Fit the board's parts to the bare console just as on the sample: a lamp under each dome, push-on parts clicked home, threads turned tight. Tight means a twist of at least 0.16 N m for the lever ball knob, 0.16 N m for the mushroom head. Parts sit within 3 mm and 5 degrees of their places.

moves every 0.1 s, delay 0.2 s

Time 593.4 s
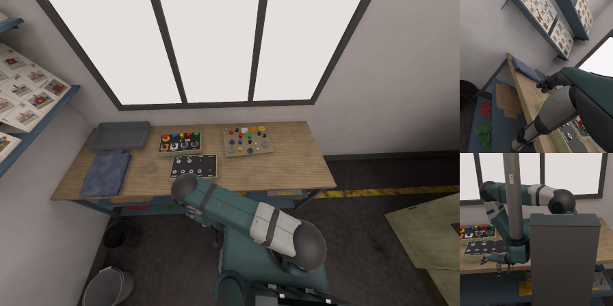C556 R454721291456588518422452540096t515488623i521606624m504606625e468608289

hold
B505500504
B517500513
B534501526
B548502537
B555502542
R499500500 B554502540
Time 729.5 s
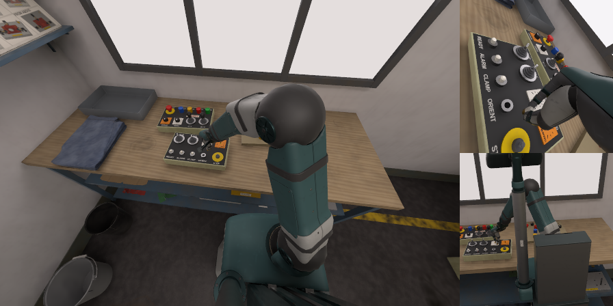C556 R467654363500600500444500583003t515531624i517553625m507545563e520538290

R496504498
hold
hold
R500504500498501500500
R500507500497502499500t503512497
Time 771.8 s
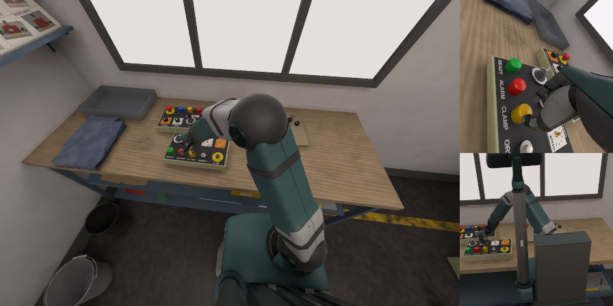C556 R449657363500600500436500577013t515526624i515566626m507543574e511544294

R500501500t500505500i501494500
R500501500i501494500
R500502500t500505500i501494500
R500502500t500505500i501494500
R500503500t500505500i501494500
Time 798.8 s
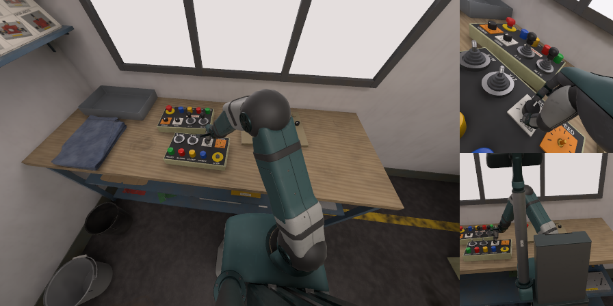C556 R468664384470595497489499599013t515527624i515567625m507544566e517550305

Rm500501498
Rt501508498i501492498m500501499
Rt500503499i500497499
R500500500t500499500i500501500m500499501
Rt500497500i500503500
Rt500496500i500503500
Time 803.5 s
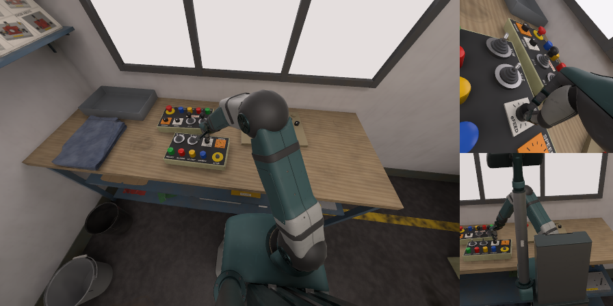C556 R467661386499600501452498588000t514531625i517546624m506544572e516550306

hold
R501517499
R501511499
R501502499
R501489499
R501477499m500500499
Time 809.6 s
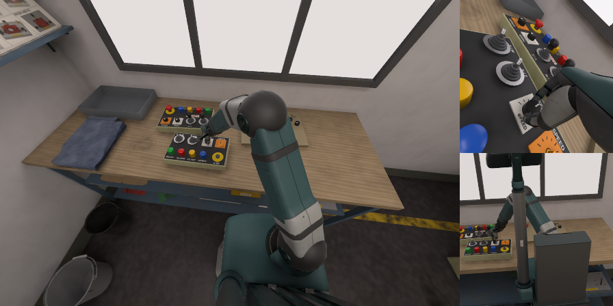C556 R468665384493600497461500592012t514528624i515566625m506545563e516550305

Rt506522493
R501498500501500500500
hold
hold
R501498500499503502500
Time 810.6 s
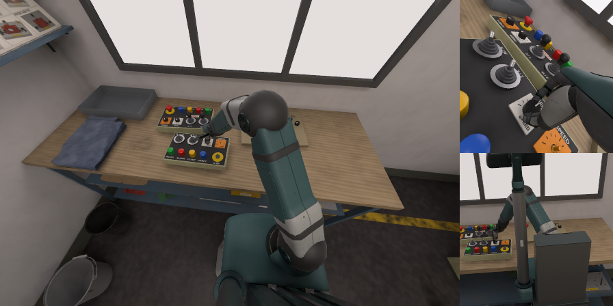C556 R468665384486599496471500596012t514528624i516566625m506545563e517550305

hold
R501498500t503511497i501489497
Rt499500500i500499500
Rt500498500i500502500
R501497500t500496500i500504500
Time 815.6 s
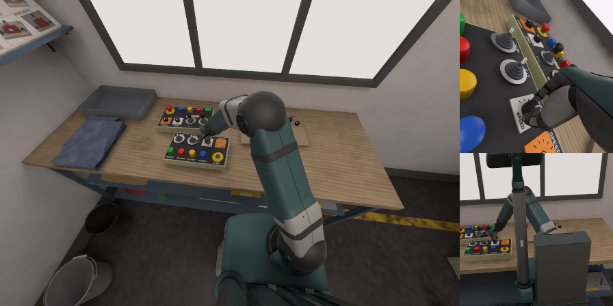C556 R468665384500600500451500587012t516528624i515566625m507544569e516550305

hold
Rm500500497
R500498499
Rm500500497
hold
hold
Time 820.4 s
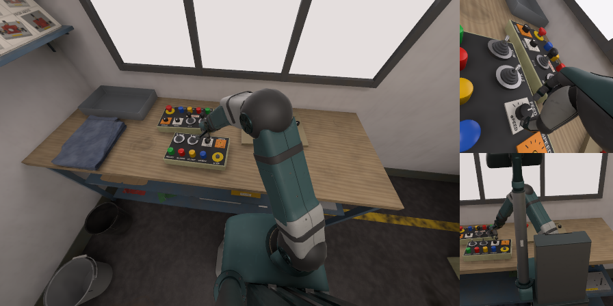C556 R468659384500600500451500587023t515520624i516574626m506543574e517548303

R528490508500506500500
R539495512500508500500
R552499517500510500500
R561500519500512500500
R565501520500513500500
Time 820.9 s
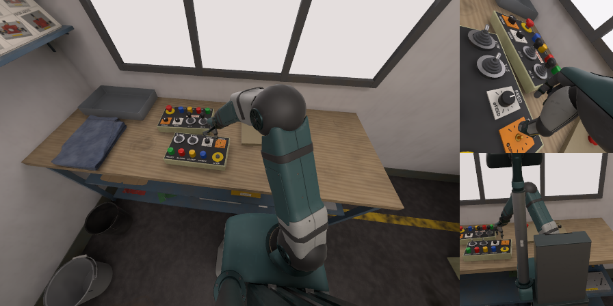C556 R484655389500600500461500592035t515513624i516581626m506543574e524545302

R566501520500513500500
R566501520500513499500
R566501520500513499500
R567501521500513499500
R567501520500512499500
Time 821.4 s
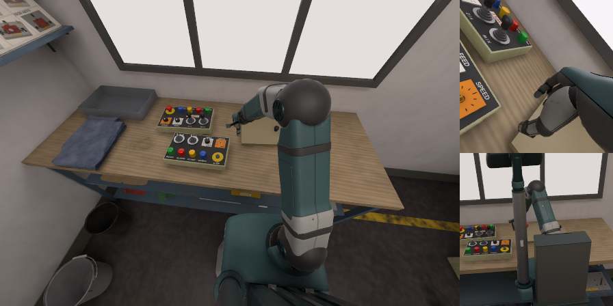C556 R516656399500600500484500599035t515512624i516581626m506543574e536545306

R567502520500512499500
R567501520500512500500
R567501520500512500500
R567501519501512500500
R566501519501511500500
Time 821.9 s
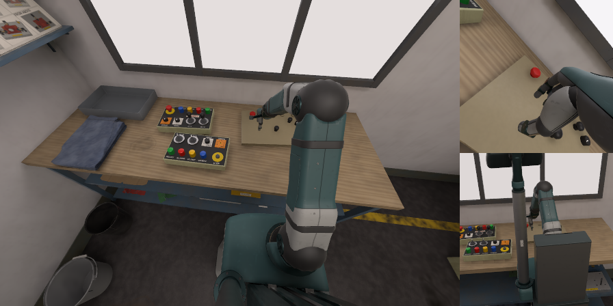C556 R549656409500600499506501600035t515512624i516581626m506543574e548549311

R566501520500510499500
R567501520500510499500
R567501519501510500500
R566501519501510500500
R564502518500509500500
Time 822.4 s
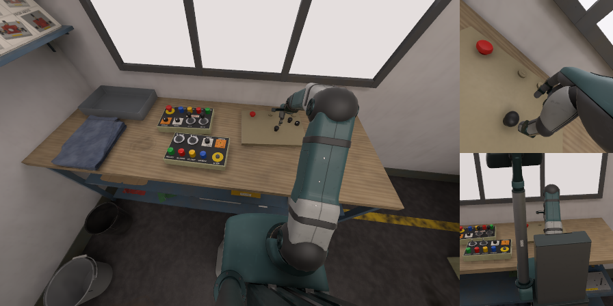C556 R580657418500600500523500597035t515512624i516581626m506543574e559555316

R557505516500507499500
R548507514501506499500
R532512509501504500500
R518515505
R508511502
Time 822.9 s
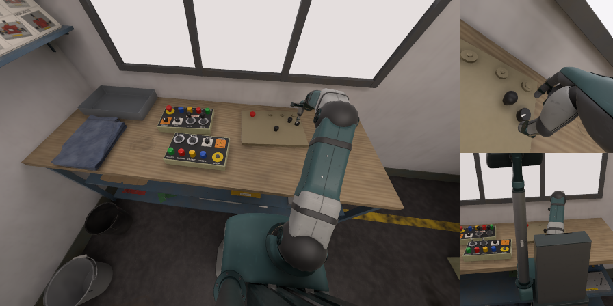C556 R608659426500600500536500593035t515512624i516581626m506543574e571569322

R503504500501500500500
hold
R500500500500500500500
hold
hold
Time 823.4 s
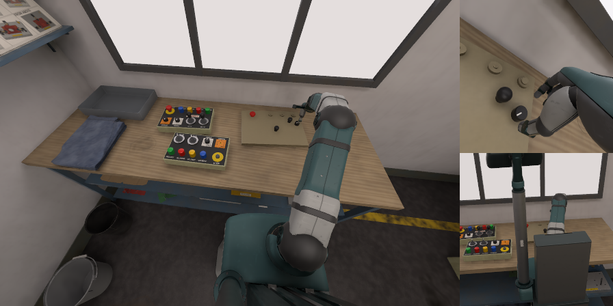C556 R611663427500600500537500593035t515512624i516581626m506543574e574574324

R500509499t500506500i500495500
R499518499
R499523500
R499519500t500504500i500494500
R500512500t500504500i500494500
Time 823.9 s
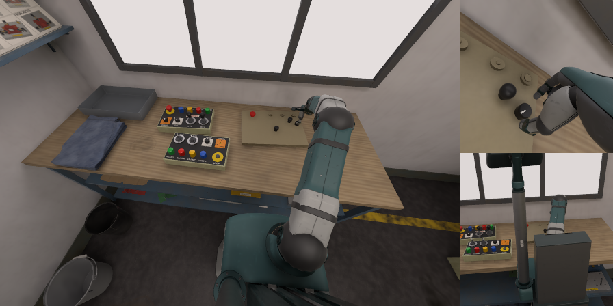C556 R611668427500600500537500593028t515517625i516577626m506543574e574576325

R500506500t500504500i500494500
Rt500504500i500493500
R500501500t500504500i500493500
Rt500505500i500493500
Rt500505500i500493500
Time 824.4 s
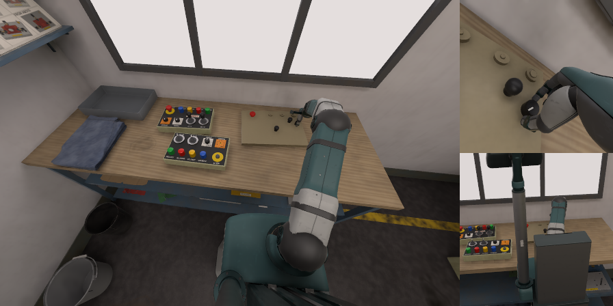C556 R611673427500600500537500593017t515523625i516568626m506543574e574579326

Rt500502500i500496499
Rt500506498i500492497m500500499
Rt500511497i501488496m500500497
Rt501513496i502488496
Rt501514497m500500497
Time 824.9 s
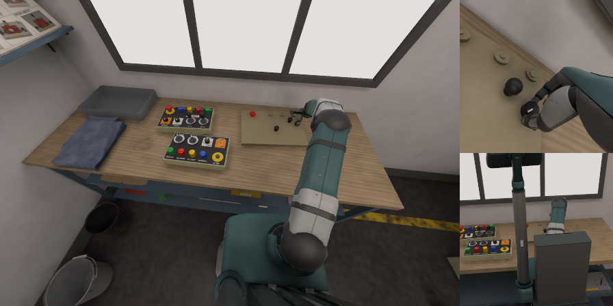C556 R611673427500600500537500593014t515524624i515563625m506543573e574579326

Ri502488497m500500497
R500498500t501512498m500500497
R500489500
R498479499t501513497m500500497
R488471495500498500500
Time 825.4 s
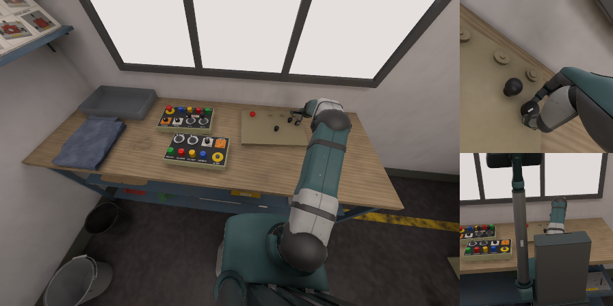C556 R611671427500600500537500593014t515525624i516563626m506543569e574578326

R475470490500497500500m500500497
R458476485500495500500
R444485479500493500500t501512497m500500497
R436493477500491500500
R434496476499490500500
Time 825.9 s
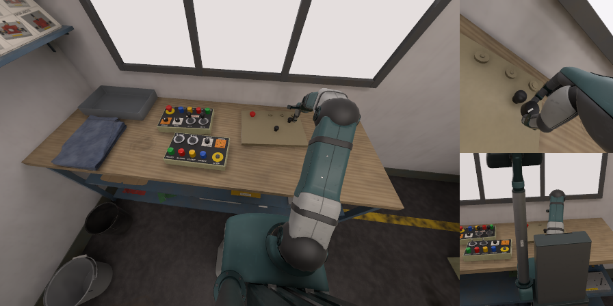C556 R595659421500600501531499595014t515525624i516564626m506543565e566562319

R434497476499490500500t501513497m500502499
R434496477499490500500
R434496477499489500500
R434497477499489500500
R433497477500489501500
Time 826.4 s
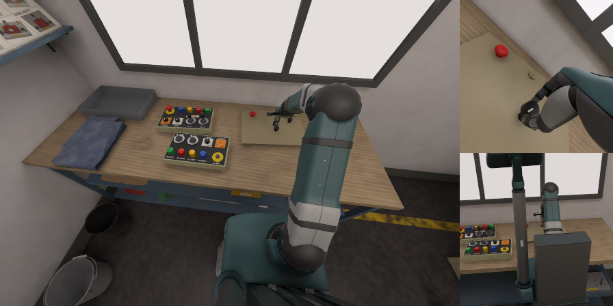C556 R562657409501600500513500599015t515525624i516564626m506545563e553549311

R433497476500488501500
R433496476499487500500
R433497476499487500500
R432497477500487501500
R432497477500487501500
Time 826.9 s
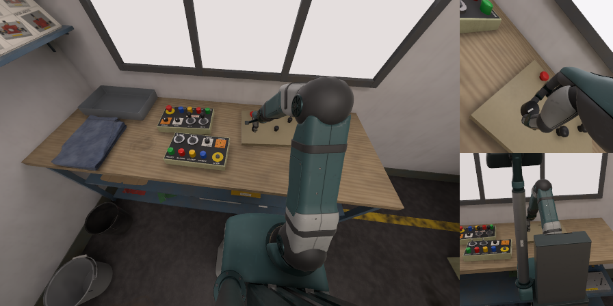C556 R532655398501600500493500600015t515525624i516564626m506545563e543543305

R432496476499486500500
R434497476499486500500
R441499479500488501500
R450504482500490501500
R465510487500493501500
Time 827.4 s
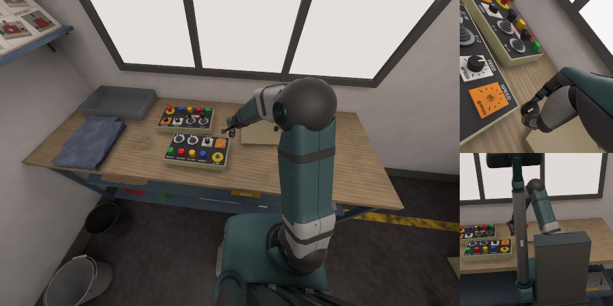C556 R497654385501600500468500595015t515525624i516564626m506545563e530540299

R478515492500496500500
R489511496
hold
hold
R500499500500500500500
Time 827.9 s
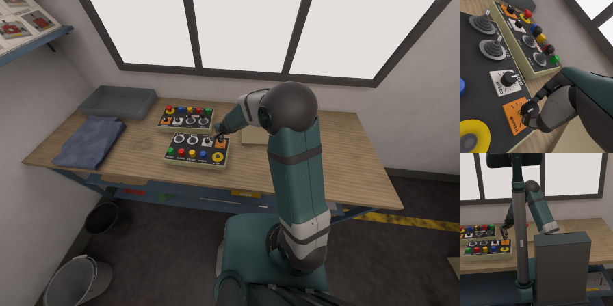C556 R487659382500600500461500592015t515525624i516564626m506545563e525542300

R500500501
R500503501498500500500
R500507500497501499500
R500509500
R500509500
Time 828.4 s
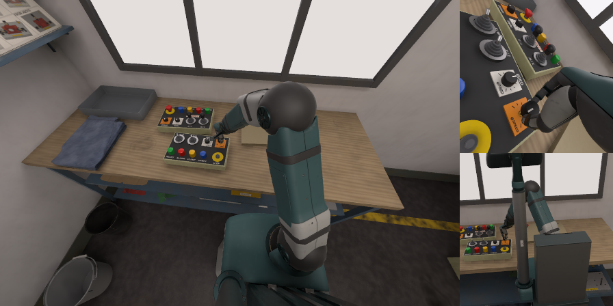C556 R487659382500600499461501592015t515525624i516564626m506545563e525543300

R500508500
R500507500
R500506500
R500504500
hold
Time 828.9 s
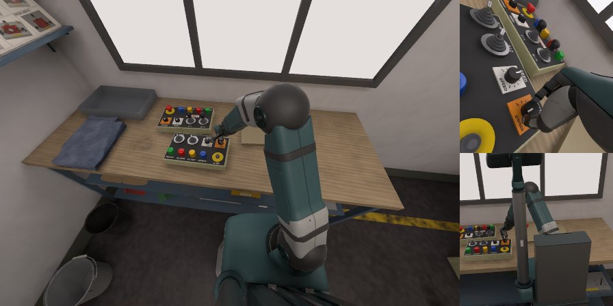C556 R487663382501600497462503592015t515525624i516564626m506545563e524545303

hold
hold
R513500493502502500500t501506499i501494499
R522500488503503501500t500499500i500499500
R514500490t499496500i500500499
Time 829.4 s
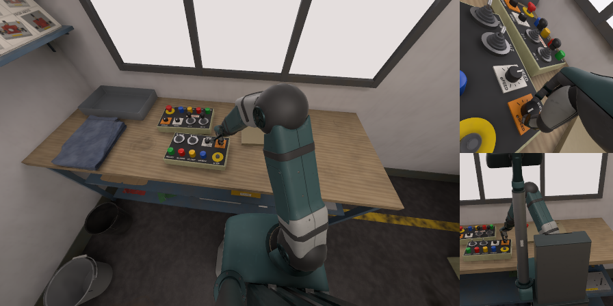C556 R488664381500600499462501593014t516527624i516566626m506545563e525545303

R497501495500499500500t499492501i501498499
R484501497500497499500t499492500i501505499m500500502
R482501493499496499500t500497500i502504499m500498507
R486500488500496500500i502500498m500498507
R489500489500497500500i501497499m500499507
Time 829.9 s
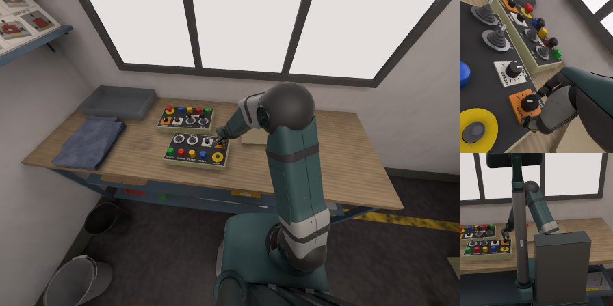C556 R488664379500600500462500592025t515520624i515576626m506545564e525544301

R487500508m500500505
R485500527m500500504
R494500524500501500500i499499500
R508500507500502500500
R516499500501503500500
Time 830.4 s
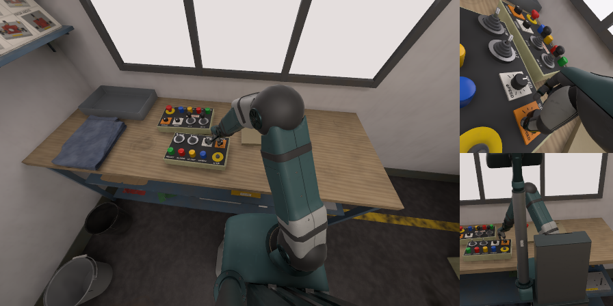C556 R482664383500600500459500591023t515520624i516574625m506543573e522546303

R517500505500503500500
R513500512500503500500t498503500
R508500512t498504500
R501500497t499505500
R495500482500498500500t501506500
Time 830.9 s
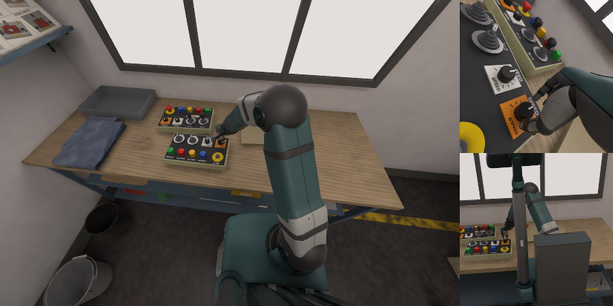C556 R488664387500600500463500593027t513517625i515574625m506543574e524547305

R495500483
R498500493t502502500
R500501499500500500500t501499500
R500500499
hold
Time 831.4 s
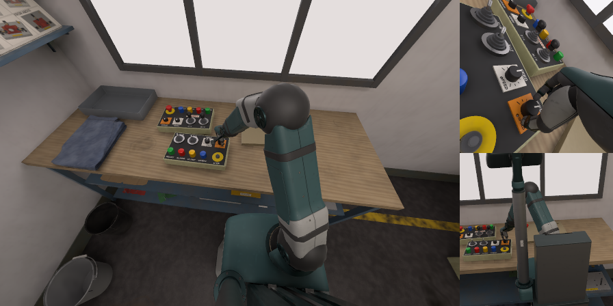C556 R487664382500600500461500592021t514522625i515574625m506543574e524545303

hold
hold
R499500501t500506500i500496501
hold
R499500501t500506500i500496500
Rt500501500i500493500
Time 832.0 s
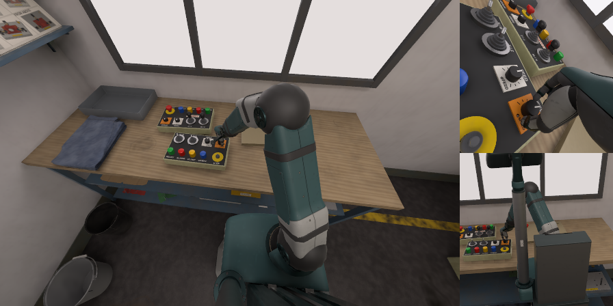C556 R487664382500600500461500592018t515525625i515571626m506543574e524545303

hold
R500500501i500494500
Rt501505499i500497499
R500500500500499499500t501510498i501493498m500500498
R500500499502495497500t501515497i501490497m500500497
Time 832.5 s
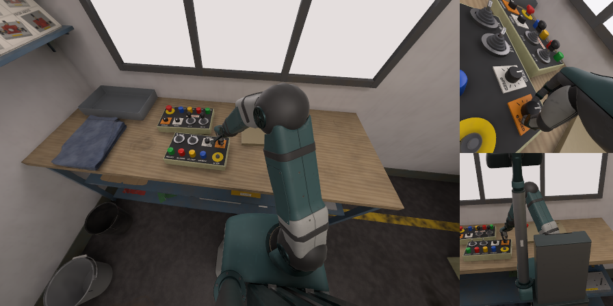C556 R487664382500600500461500592015t515524625i515566626m506543574e524545303

R499500499504491494500i502489497m500500497
R499501499504488493500t501514496i502488496m500500497
R498501500504488492500m500500497
R499501500505487492500i501488497m500500497
R499501499505488493500m500500497
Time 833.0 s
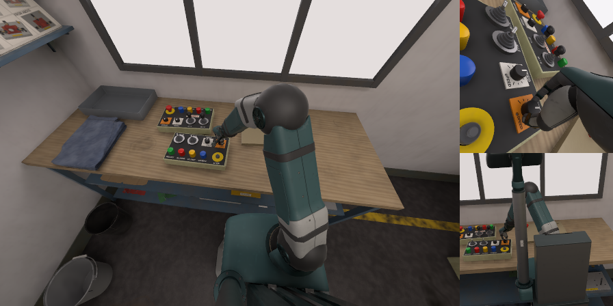C556 R487664382508600505449500586013t515526625i516565625m506543570e523545303

R499501499503493496500
Rm500500497
hold
Rt500513497m500500497
R500500501501499499500
R500501500503494496500
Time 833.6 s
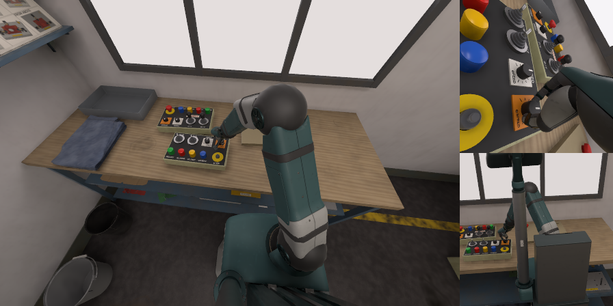C556 R486664382515598512438500579013t516526624i515565625m507544565e523545303

R499501499505490494500m500501499
R499501499504492495500
R500501500502496498500
hold
hold
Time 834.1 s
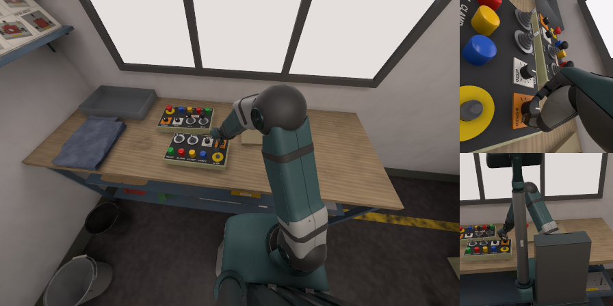C556 R486664382519596519430500572013t516526624i515565625m507544563e522545302

Rt499510498i501491498
R500500500t500503499i501497499
Rt500499500i500501500
R500500501t500497500i500503500
Rt500495500i500505500
Rt500495500i500506500m500499505
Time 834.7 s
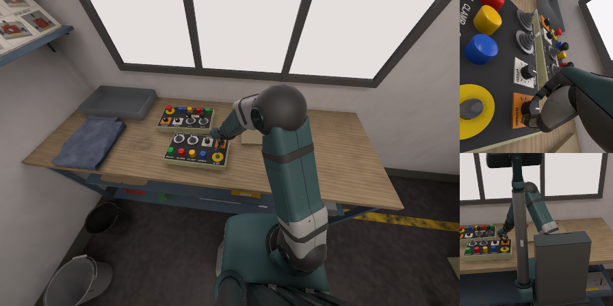C556 R486664381519596519430500572017t515524624i515567626m507545563e522545302

Rt500498500i500504500m500498507
Rm500498507
Rt500501500m500500506
R500499500t500501500m500501504
R500498500i500499500m500500502
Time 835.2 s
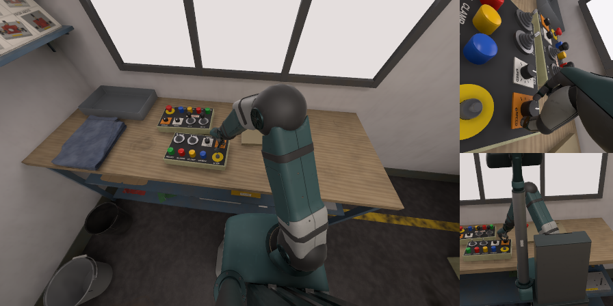C556 R486664382519596519430500572022t515521624i515572626m507542570e522545302

R500495499m500501502
R500492500500501501500
R501491500498505503500
R502493501496510506500
R502495501495513508500
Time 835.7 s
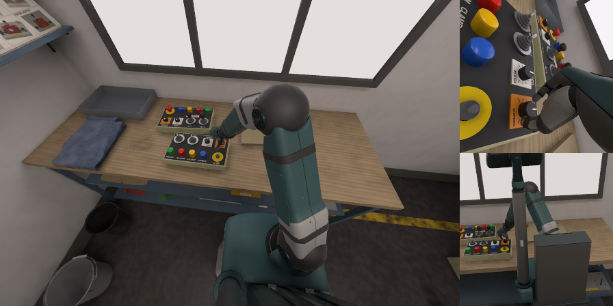C556 R486662381518597517432500573021t515521624i515572626m507544574e523544301

R502496501494513508500
R502496501494513508500
R502496501495513508500
R502496501495513508500
R502496500495512507500
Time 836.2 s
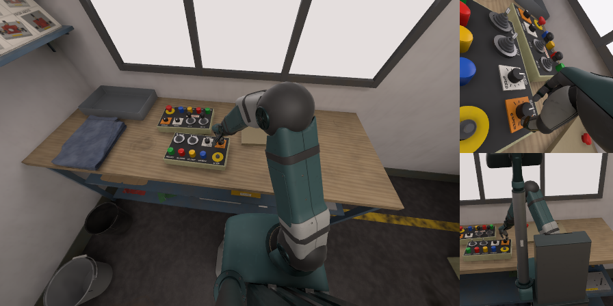C556 R487660381508600506449499586021t515521624i515572626m507544574e524543300

R501498500497508504500
R501499500499503502500
hold
hold
R500501502t500505500i500494500
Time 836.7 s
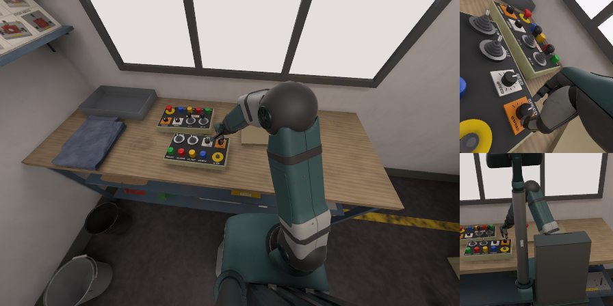C556 R487659381500600500462500592021t515521624i515572626m507544574e525542300

R500501504
R500501503t500505500i500494500
R501501501t499504500i500494500
Rt500504500i501494500
R500502500t500504500i501494500
Rt500504500i501494500
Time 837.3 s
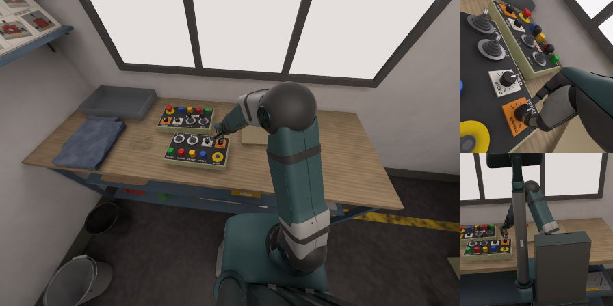C556 R487659382500600500462500592011t515528624i515564626m507544574e525543301

R500501500t500504500i500494500
R500501500t500504500i501494500
R500502500t500505500i501493499
R500502500t500505500
R501503500t500505500
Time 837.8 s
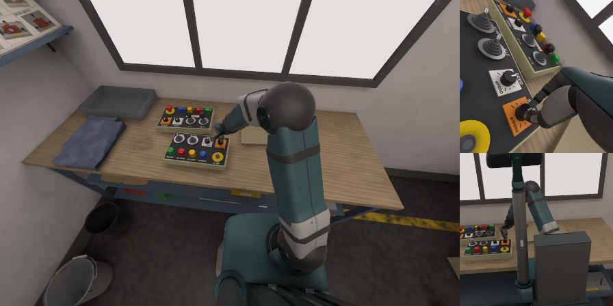C556 R487660382500600500462500592002t515533624i516556626m507544574e525543301

R501505500t500505500
R500508500t500505500
R500511500
R500514500t500506498i500496499m500500499
R501517501t500512496i501491497m500500497
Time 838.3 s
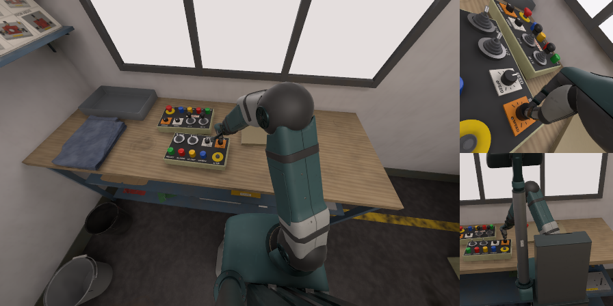C556 R487661383500600500462499592000t516537625i517551625m507544574e524544302

R501520501t501516494i502487495
Rm500500497
R501521502m500500497
Rm500500497
R501519502m500500497
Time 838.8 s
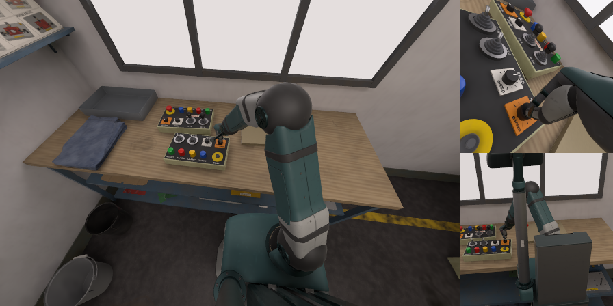C556 R486661383500600500462500592000t515538624i517548625m507544571e524544304

R501513502m500500497
R501505502m500500497
R501491502t502514495i502490496m500500497
R501479502m500500497
R501479500t501505498i501498499m500500497
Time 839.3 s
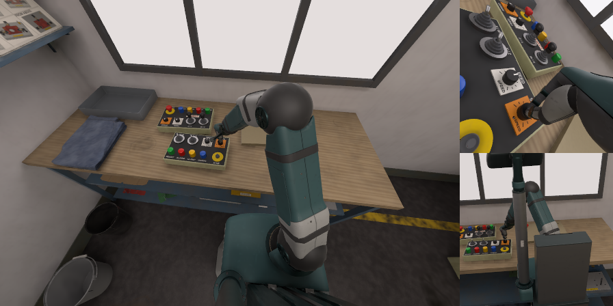C556 R487661382500600499462501592000t515539624i517548625m507544566e524544302

Rt500503499i500500499m500501499
Rt500502499m500500502
Ri500499500m500500503
R501499501500500500500m500500503
R504494505500501500500t500494501i499507502m500500504
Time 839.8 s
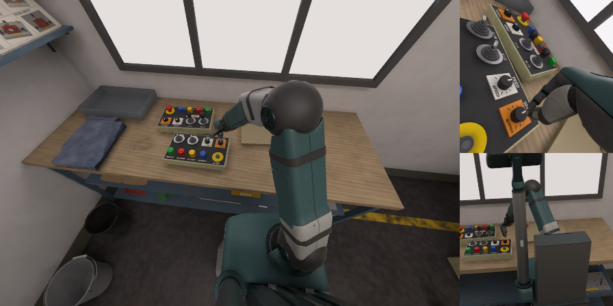C556 R487655382500600500462500592000t514539624i517551625m507544564e526541298

R509491511500502500500t500478501i498524502m500500506
R516492520500504500500t500469500i498534500m500499507
R523497529500506500500t500473499i499529498
R530501538500508500500m500500502
R536503544500509500500t501494500i500506499m500500501
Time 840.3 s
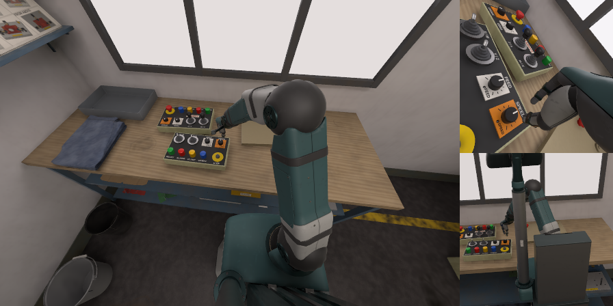C556 R490652387500600500464500593021t514521625i515572628m507544571e528541299

R539504547500509500500i500501500
R540504548500509500500
R539504548501508500500t500501500
R539504548501508500500i500499500
R540504548501508500500
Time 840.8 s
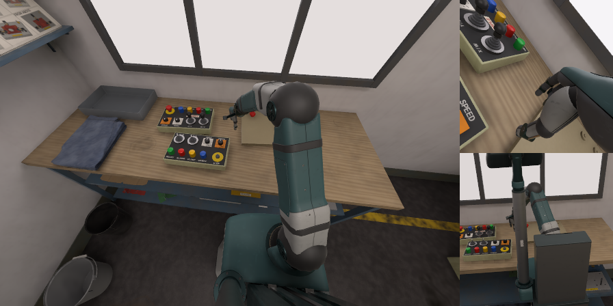C556 R510653411500600499481501598044t515506625i515587626m507543574e534552314

R540504548501507500500
R539504547501507500500
R538505546501506500500
R534507541501505500500
R528510534501504500500
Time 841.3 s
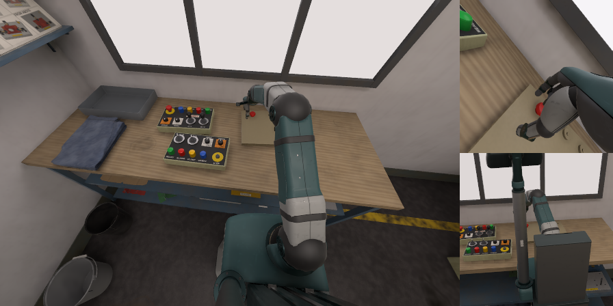C556 R529655435500600499494501600043t515507624i515587626m507543574e541570328

R518513522501503500500
R510516512
R505511505
hold
hold
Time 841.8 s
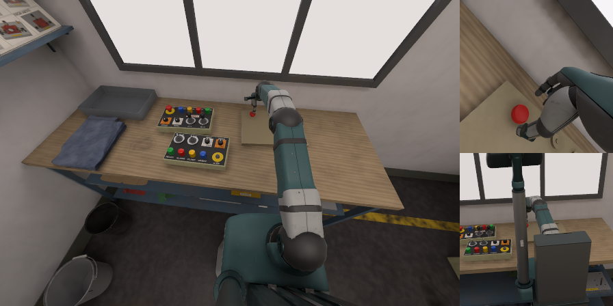C556 R540661448500600500499500600043t515507624i515587626m507543574e544585334

hold
R500509500t500504500i500495500
R500519500
R500523500t500504500i500495500
R500519500t500504500i500495500
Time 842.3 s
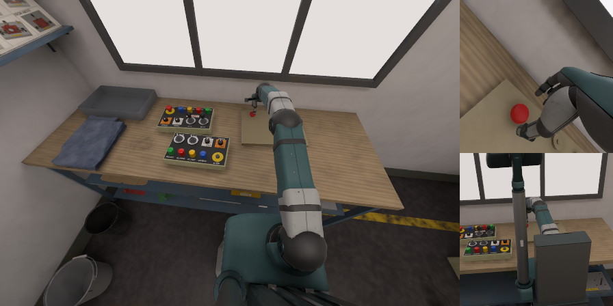C556 R540664448500600500499500600040t515509624i515584626m507543574e544587335

R500512500t500504500i500495500
R500506500i500495500
R500503500t500504500i500495500
Rt500504500i500495500
Rt500504500i500495500
